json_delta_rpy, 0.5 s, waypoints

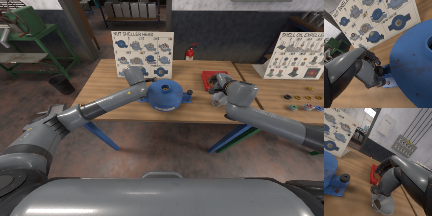R 551 -268 148, 40 6 -92, 90 -23 37, 43, tips 17 17 123, 26 77 125, 6 76 125, -13 40 66. L 605 134 64, 0 1 -100, -95 -30 0, 45, tips 17 -16 124, 26 -77 125, 6 -77 124, -13 -40 67. Base. Head 0 54. Camera 123 -1 553, 58 0 -81, 0 -100 0

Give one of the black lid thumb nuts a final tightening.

{"right": {"position": {"x": -49.1, "y": -94.0, "z": -25.4}, "rotation": {"roll": -7.2, "pitch": -18.1, "yaw": 29.0}, "thumb": {"thumb_x": -0.6, "thumb_y": 0.2, "thumb_z": 0.0}, "index": {"index_x": 0.3, "index_y": 0.0, "index_z": 0.0}, "middle": {"middle_x": 0.0, "middle_y": 0.1, "middle_z": 0.0}, "ring": {"ring_x": -0.2, "ring_y": 0.0, "ring_z": 0.1}}, "left": {"position": {"x": -0.1, "y": 1.1, "z": 0.1}, "thumb": {"thumb_x": 0.1, "thumb_y": -0.1, "thumb_z": 0.0}, "index": {"index_x": 0.3, "index_y": 0.0, "index_z": 0.0}, "middle": {"middle_x": 0.0, "middle_y": -0.8, "middle_z": 0.2}, "ring": {"ring_x": 0.0, "ring_y": 0.0, "ring_z": 0.1}}, "head": {"pan": 0.1, "tilt": -0.1}}
